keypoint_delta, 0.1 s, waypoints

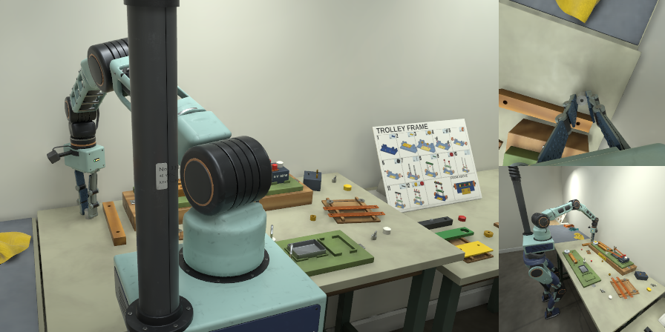R -415 599 1225, 0 100 0, -83 0 55, 21. Base. Camera 627, 1 35 94, 100 -4 0

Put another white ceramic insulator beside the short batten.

R500478499492500507508500497 B500500500
